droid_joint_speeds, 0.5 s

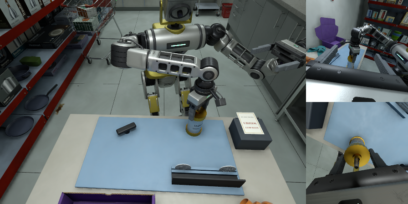R joints 111 14 -102 84 -69 86 38, 455 -16 129, 0 0 -100, 49 -87 0, 69. L joints 52 40 0 93 -55 89 -37, 436 207 332, 6 -100 -7, -100 -6 -3, 110. Torso joints 294. Base. Camera 873 -277 660, -69 13 -71, 20 98 -2

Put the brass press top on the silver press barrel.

[0.19, -0.04, -0.26, 0.01, 0.23, -0.19, 2.15, 0.46, 0.01, 0.00, 0.00, 0.00, 0.00, 0.00, 0.00, 0.00, -0.003, 0.000, 0.000, 0.000]
